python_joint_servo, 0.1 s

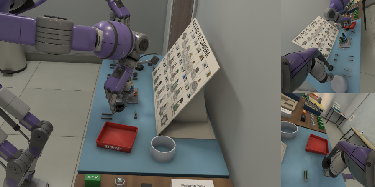R joints 123 10 -111 66 94 -108 171, 542 -110 52, 0 0 -100, -44 -90 0, 22, tips 15 20 124, 15 71 125, 6 44 64, -10 42 57. L joints 147 89 -113 124 91 -55 0, 443 289 153, 0 1 -100, -82 58 0, 14, tips 15 -26 124, 16 -68 126, 6 -43 74, -10 -40 66. Torso joints 352. Base. Camera 721 -887 633, -11 83 -55, 98 17 6
right.servo_j([2.147, 0.169, -1.929, 1.159, 1.635, -1.892, 2.984])
right.gripper.move(0.022)
right.move_thumb(0.015, 0.020, 0.124)
right.move_index(0.015, 0.071, 0.125)
right.move_middle(0.006, 0.044, 0.064)
right.move_ring(-0.010, 0.042, 0.057)
left.servo_j([2.565, 1.547, -1.968, 2.168, 1.594, -0.957, 0.005])
left.gripper.move(0.014)
left.move_thumb(0.015, -0.026, 0.124)
left.move_index(0.016, -0.068, 0.126)
left.move_middle(0.006, -0.043, 0.074)
left.move_ring(-0.010, -0.040, 0.066)
torso.move(0.352)
base.move(0.000, 0.000, 0.000)

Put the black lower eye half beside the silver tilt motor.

right.servo_j([2.210, 0.169, -1.954, 1.243, 1.630, -1.884, 2.900])
right.gripper.move(0.007)
right.move_thumb(0.015, 0.034, 0.122)
right.move_index(0.016, 0.059, 0.123)
right.move_ring(-0.010, 0.043, 0.056)
left.servo_j([2.565, 1.547, -1.968, 2.168, 1.594, -0.958, 0.006])
left.move_index(0.015, -0.067, 0.126)
left.move_middle(0.006, -0.044, 0.074)
left.move_ring(-0.010, -0.040, 0.065)
